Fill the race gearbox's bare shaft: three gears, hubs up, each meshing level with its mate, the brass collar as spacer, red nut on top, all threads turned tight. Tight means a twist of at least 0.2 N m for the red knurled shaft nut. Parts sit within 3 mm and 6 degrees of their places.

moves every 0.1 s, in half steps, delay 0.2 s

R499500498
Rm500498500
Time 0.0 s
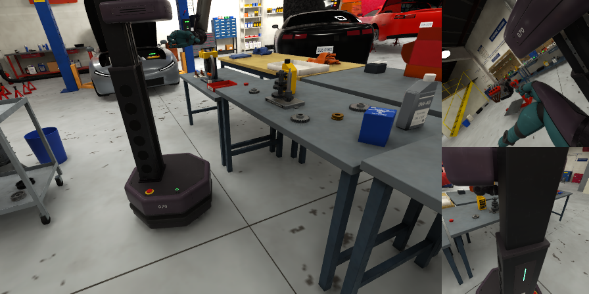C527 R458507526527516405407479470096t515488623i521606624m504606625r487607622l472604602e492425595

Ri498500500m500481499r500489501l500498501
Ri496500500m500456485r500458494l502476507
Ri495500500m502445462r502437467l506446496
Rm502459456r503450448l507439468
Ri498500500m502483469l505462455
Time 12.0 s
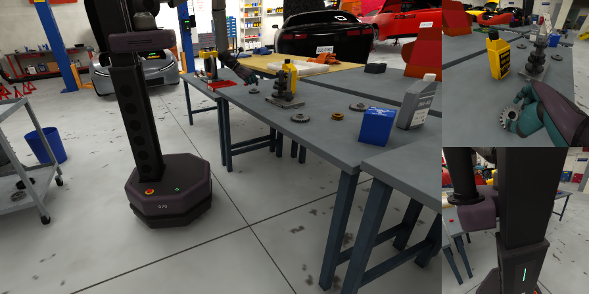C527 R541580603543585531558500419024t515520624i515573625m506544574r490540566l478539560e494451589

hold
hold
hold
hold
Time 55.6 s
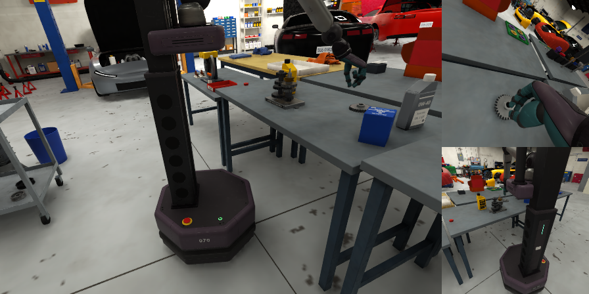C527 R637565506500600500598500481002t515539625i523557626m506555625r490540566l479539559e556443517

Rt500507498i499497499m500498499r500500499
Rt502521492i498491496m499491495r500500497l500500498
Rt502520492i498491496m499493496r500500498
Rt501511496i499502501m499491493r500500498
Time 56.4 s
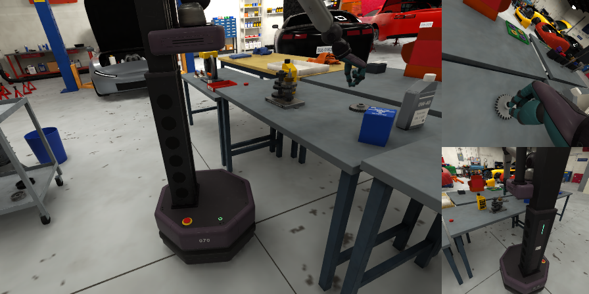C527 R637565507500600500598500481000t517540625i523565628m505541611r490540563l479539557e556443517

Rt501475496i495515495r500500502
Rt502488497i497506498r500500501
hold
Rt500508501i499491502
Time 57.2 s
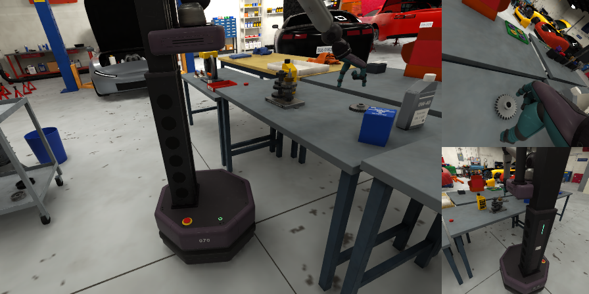C527 R637565506501600501598500479053t515501624i515594625m506544575r490540566l478539559e556443518

R513522487518540484500t501510485i501489483
R513524487520544483500t501510489i501491489
R513524487520544483500t499505497i500497499m500500499r500500499
R513526487522544482500t499501499i500498500r501500500
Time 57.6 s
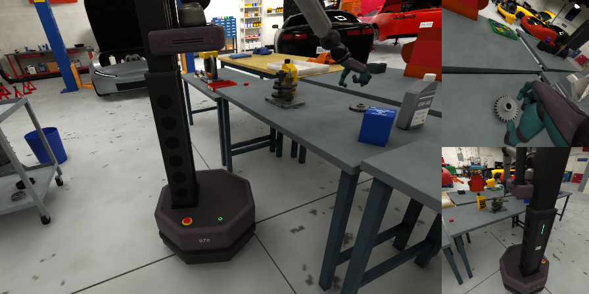C527 R640569505509599509592495460031t516515609i516578609m506544575r490540566l478539559e557447518

R511526488521544480500t500503499i501496498r500500499
R513526490519544481500t501511497i502489495m501500498r500500498l501500498
R513524490520544483500t501502499i501498499m501500500r499500500l501500500
R513524490520542483500t500498500i499503501m500500501r500500501l500500501e504542510
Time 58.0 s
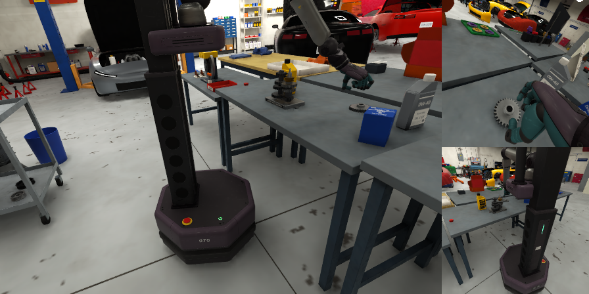C527 R643573504523596517578493438023t516520607i517573607m506544574r490540565l479539559e558453520

R513524487520542483500i499506502
R511526488520542483500
R513526490520544483500
R511526491520542483500
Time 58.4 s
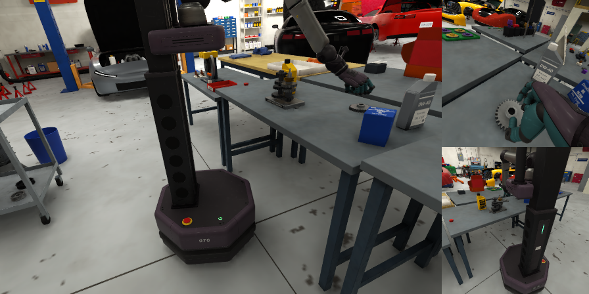C527 R646577502536591520560494420023t516521606i516573607m506544574r490540566l478539560e559460522

R509522492517536485500
R507516493513528490500
R504508495507518493500
hold
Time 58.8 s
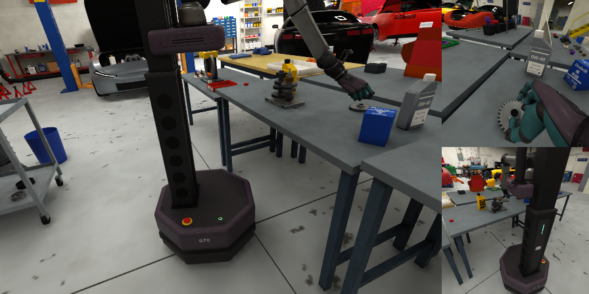C527 R648581501549585520540498408024t516520606i516574608m506544574r490540566l478539560e560466520

R498500497
hold
hold
hold
hold
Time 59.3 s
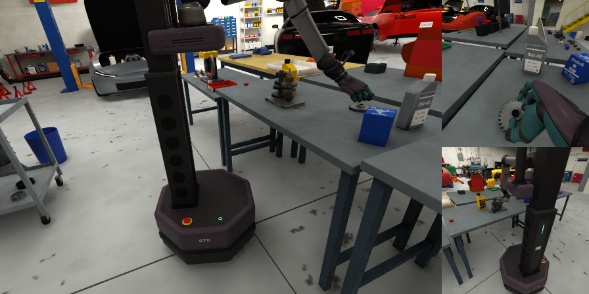C527 R649582501552583519534500406024t516520606i516574608m506544574r490540566l478539560e560468519

R499508498
R501518497
R501526497
R501526497
R501524497
R499522498
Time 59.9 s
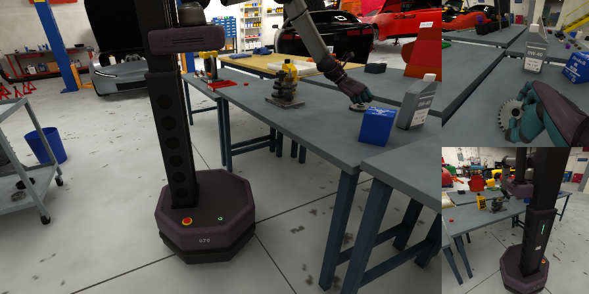C527 R649585500552584519534500406024t516520606i516574608m506544574r490540566l478539560e560471518

R499520498
R497520499t501504500i501495500
R497516499
Rt501504500i501495500
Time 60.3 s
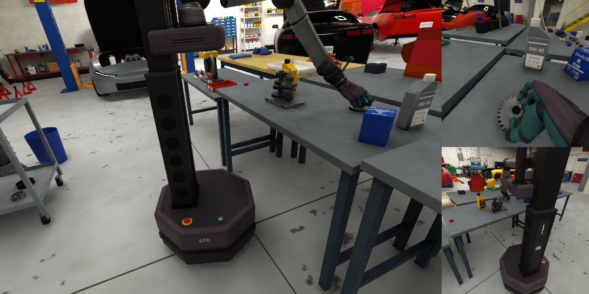C527 R650589500552584519534500406024t516520606i516574608m506544574r490540566l478539560e560475517

R499504498t500503500i499500500
hold
Rt500501499i500495498l500500499
Rt501509497i502487495m500500498r500500497l501500497
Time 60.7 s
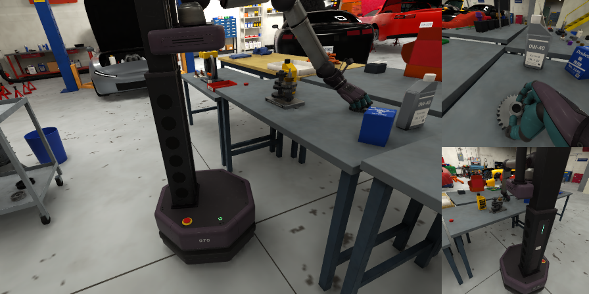C527 R650590500552583519534500406017t517524606i517570608m506544573r490540566l478539560e560477517

Rt502517493i504481491m500500497
Rt502519493i504481491m500500497r500500497
Rt502521492i504480490m500500497r500500497l501500498
Ri502480490m500500497l501500498
Rm500500497r500500497l500500498
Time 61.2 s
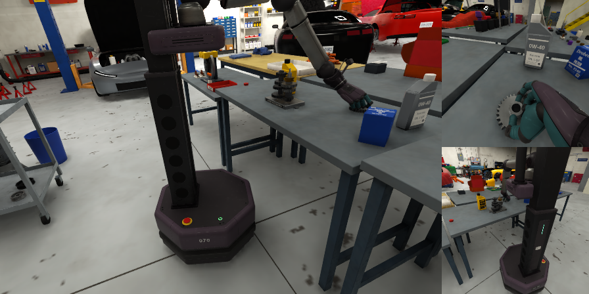C527 R649591500552584519534500406016t518525606i520568608m506544570r490540563l479539557e560477517

Rm500500497r500500497l500500498
hold
Rt504520491m500500497r500501497l500501498
R494500499
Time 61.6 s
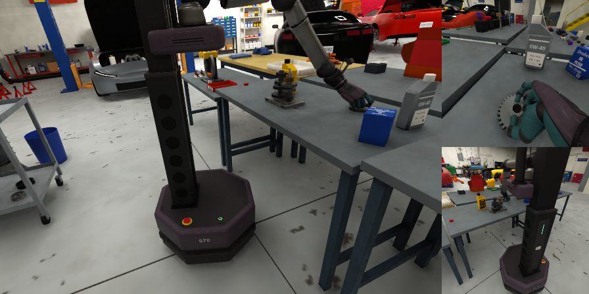C527 R650590500552583519534500406015t516525607i521567608m506544566r490540559l479539554e560477517

R494490499
R494470499t504521491m500501498r499501499l500501499
R494442499500498500500
R484414508499494498500
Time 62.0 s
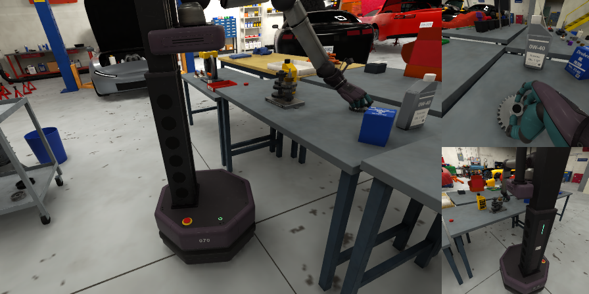C527 R650590500552584519534500406015t516525607i520567608m506544564r490541557l479540552e560476517

R459394518499486498500t504521489r500501499l500501499e476390557
R429396530500478500500e466378563
R409396535500472500500e466372540
R398404540500468500500
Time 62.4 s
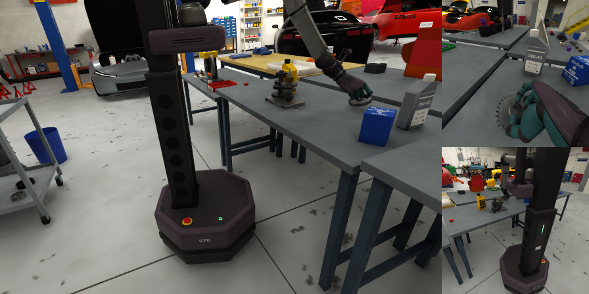C527 R646578503551583521539499408015t517526608i520567609m506545562r490542556l478542551e559465521

R394408542500468500500
R396412545503466501500
R397412547502466499500
R398412549502464499500
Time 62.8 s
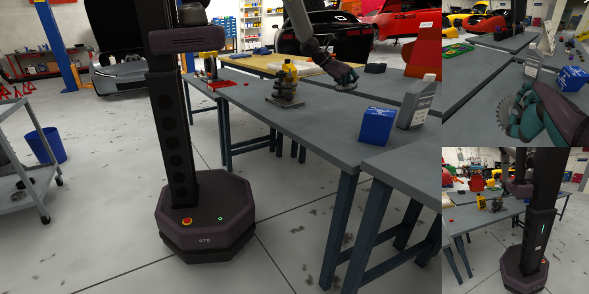C527 R630563509546584529554499416015t517526608i520567609m506545562r490542556l478542551e554444524

R397414547500464500500
R396418548500464500500
R392426550500466500500t504520489r500501500
R386444552500466500500
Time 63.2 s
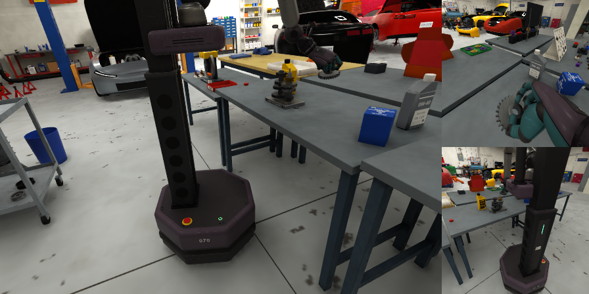C527 R613550518540584538569500428015t517526608i520567609m506545562r490542556l478542551e548426518

R381464555500466500500
R383484554500468500500
R389496552502472499500
R405504545502478499500
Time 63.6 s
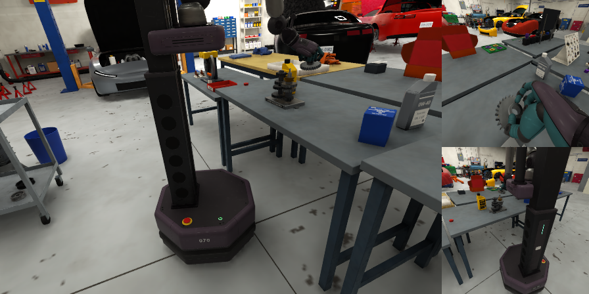C527 R594542527531584545582500443015t519526608i520567609m506545562r490543556l478542551e540414515

R422506534
R446504524500492500500
hold
R488496503
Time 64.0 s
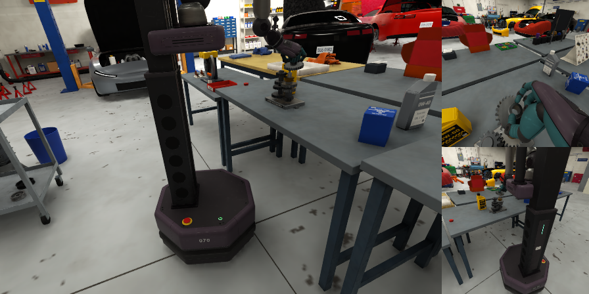C527 R579543535526583548588500452015t520526608i520567609m506545562r490543556l478542551e539414517

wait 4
R498494497
hold
hold
R498506497
R498518497
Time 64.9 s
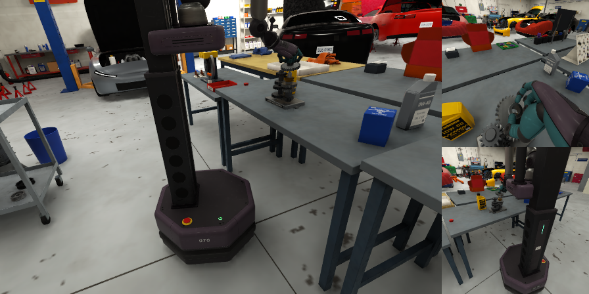C527 R576543536526584548588500453015t520526608i520567609m506545562r490543556l478542551e539414519

R499528498
R497530499
R497524499
R496520498
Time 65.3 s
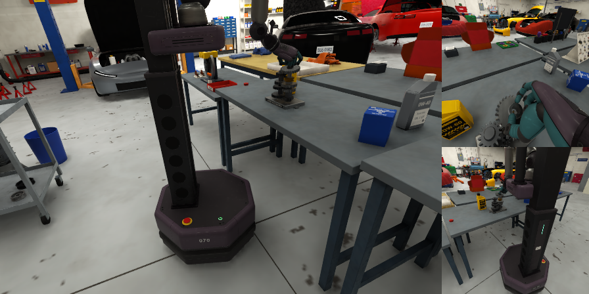C527 R577547536526584548588500453015t520526608i520567609m506545562r490543556l478542551e541417520

R495522496e512528511
R498520497
R498518497
R499516498
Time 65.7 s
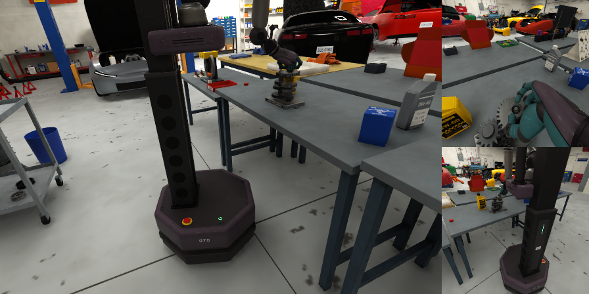C527 R576551536526584549588500453015t520526607i520568609m506545562r490543556l478542551e544422521

R498518497
R498516497
hold
R496514498
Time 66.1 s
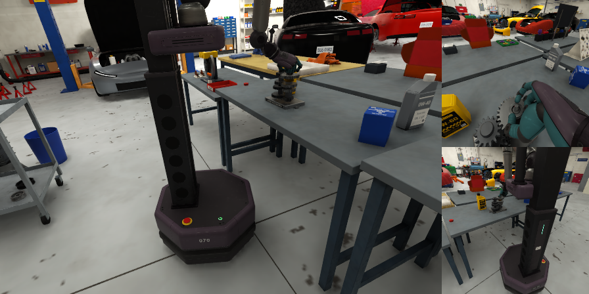C527 R577554536526583549589499454015t520526607i520567609m506545562r490543556l478542551e546426522

R497512499499500503500t500520492
R497512499
hold
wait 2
R496504498
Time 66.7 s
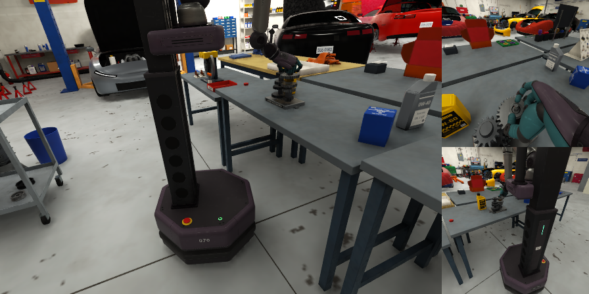C527 R577554536526583549589499454016t521525606i520567608m506545562r490543556l478542551e547427522

R496496498
R496488498
R496484498
R496482498
hold
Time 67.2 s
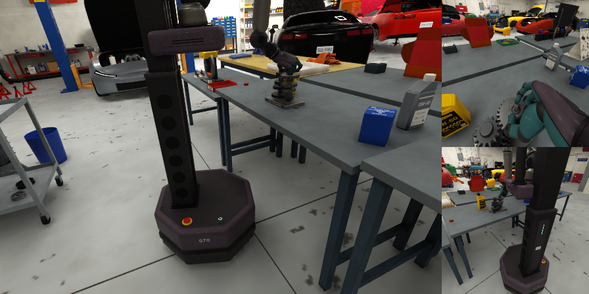C527 R576554536525584549589500454015t520526607i520567609m506545562r490543556l478542551e546426522

Rt503520489
hold
hold
hold
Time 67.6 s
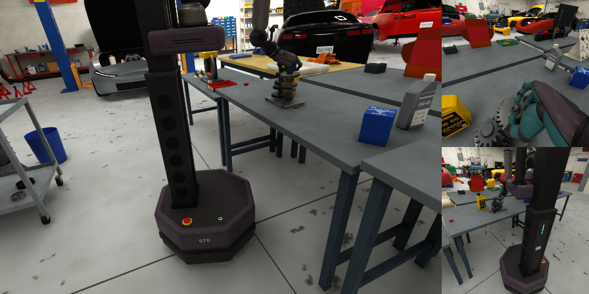C527 R576553536525584549589500454015t519526608i520567609m506545562r490543556l478542551e545424522

hold
R499496498498498504500
R500496500495498508500
R500500500494498509500
R500504500
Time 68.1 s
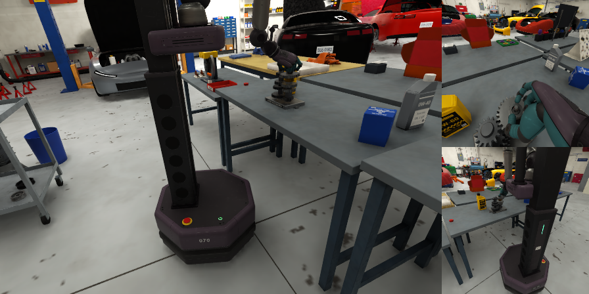C527 R576553536525584548589500454015t519526608i520567609m506545562r490543556l478542551e545424522

hold
hold
hold
hold
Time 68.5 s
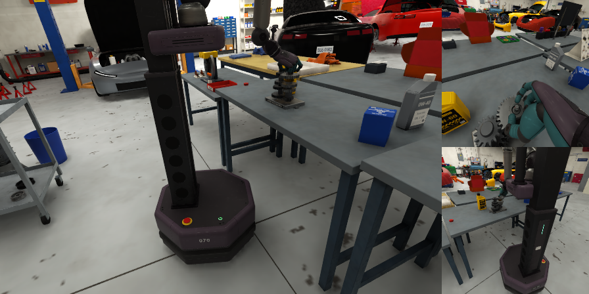C527 R577554536521586546589502455015t520526608i520567609m506545562r490543556l478542551e544423522

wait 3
R499500498t501511495i500489495
R499498498t499500500i500499500
R499496498t500498500i500502500
R499492498t500495501i500505500
R497480499t499492500i499509499m500499503r500499502l500499501
R496466498t498495499i498507499m500499507r500500504l501498505
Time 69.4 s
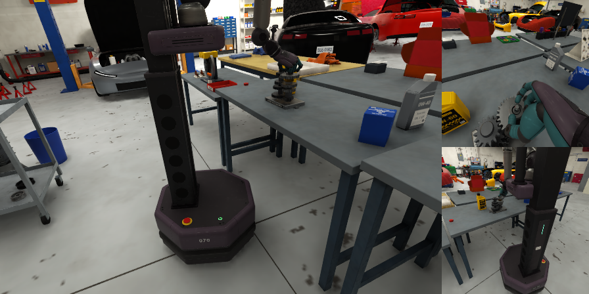C527 R577554536521586546589502455016t519525608i519567609m506545562r490543556l478542551e544423522

R496446498i498503499m500498507r500499503l500499503
R498430497t498500499m500500506r500498506l501499505
R499430498i499500500m500500505l500499504
R497444499i499500500r500500503
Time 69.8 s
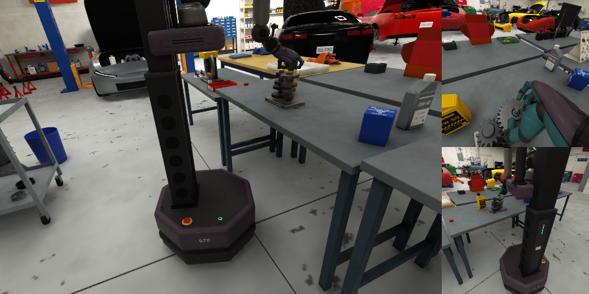C527 R576549536521586546589502455026t517519607i518575608m506543568r490542559l478540554e541418521

R497466499r500500502l500499502
Rm500500501r500500502
Rl501500501
hold
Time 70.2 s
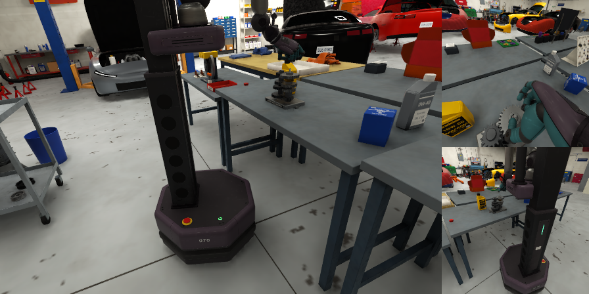C527 R576540536521586546589502455025t516519607i516575608m506543573r490541564l478539558e534409518

Rr500500501
R499498498
Rt500500501i500501502m500500501
Rt501495508i500507510m500501512
Rt503485515i501518516m499515535
Rt499475515i505525513m499537546
Rt500475508i507520506m501557536
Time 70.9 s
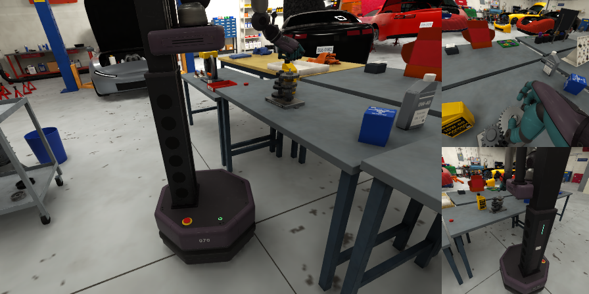C527 R577539536521586546589502455028t516518609i516578612m506543577r490540566l479539559e533408518

Ri503510501m501547516
Rt498493499i503503500m501528503
Ri502501500m500511499
hold
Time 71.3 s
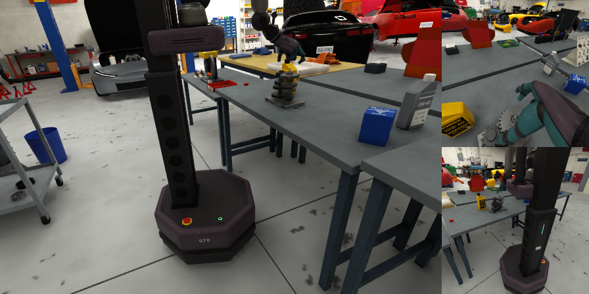C527 R577539536521586546589502455096t517490624i522605624m506596626r490540566l479539559e533408518

R495498510497496499500t499512502i501488501m500489500
R487498532496488498500t500514501
R477498566493478497500t500514501i500488500m500488500
R464500598490468495500t500510500i500490500m500489500
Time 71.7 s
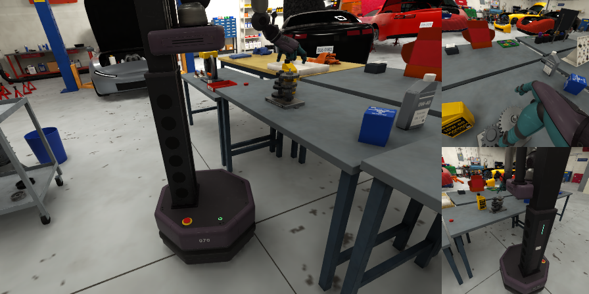C527 R576539536521586546589502455096t515490624i524602625m506604625r490540566l479539559e533408518

R458500622487462494500t500512500i500489500m500489500e461502574
R453500633485458495500t500512500i500489500m500488500e452504579
R453500637484456493500t500511500i500489500m500488500
R452504635484454493500t500503500i500498500m500497500
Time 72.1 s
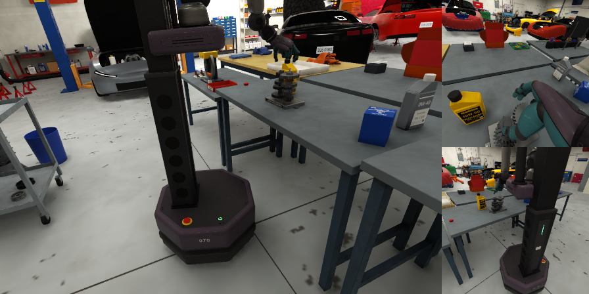C527 R572539550516588544595498469064t515507625i524585626m506587626r490540566l479539559e529408526

R455512632484454493500t501515498i499492499m500492498r500500498l500500498
R455524624484452493500t500502499i500497499m500497499r500499500l500500501
R458534618484452493500t501515497i499489498m500490498r500500498l500500499
R461540611484452493500t500495501i501502501m500501501r500500501l500500501
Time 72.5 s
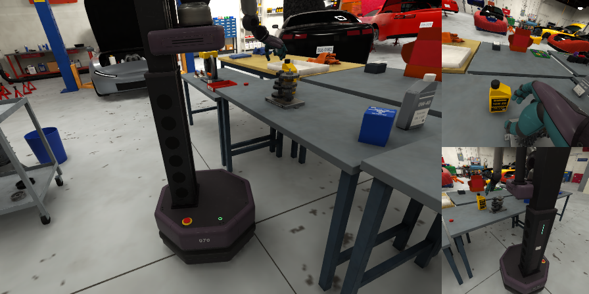C527 R564540572509592539600493495043t515519624i523577626m506577625r490540566l479539559e521410538

R461544609484454493500
R463548608486454492500i501505501
R460548607486454492500
R461548609487452494500
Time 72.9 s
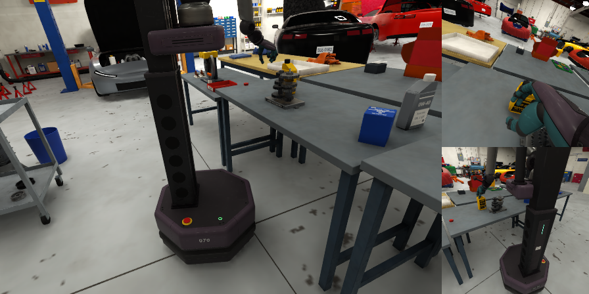C527 R557547591502595532597490522037t515522624i524574626m506574625r490540566l479539559e518416548

R460548607484452493500
R462548606484454493500
R462548606484454493500
R463548608484454493500
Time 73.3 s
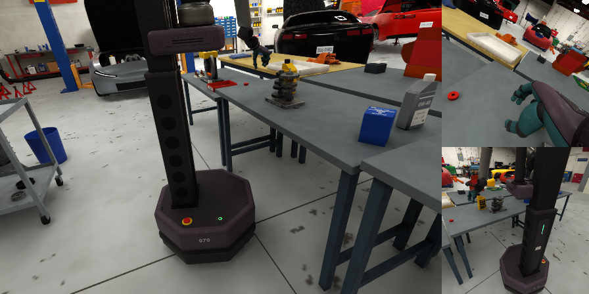C527 R551555609498597523587490548041t515519625i524575626m506575625r490540566l479539560e516425557

R463548608484452493500
R460548607486452492500
R460548607486454492500
R459550608486454492500
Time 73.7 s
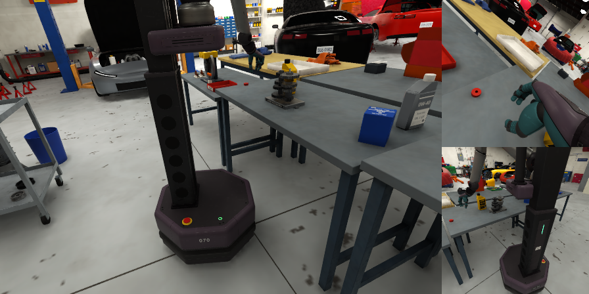C527 R545564627497599513571493571041t515519625i524575626m506575625r490540566l479539560e512435566

R462554601487458494500
R466560589490464495500
R473562571493476497500
R480562552496486498500
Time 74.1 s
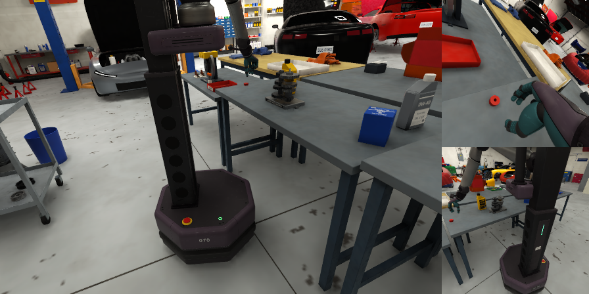C527 R539573644499600504549497587041t515519625i524575626m506575625r490540566l479539560e508448572

R487548532
R492528514
R496510505
hold
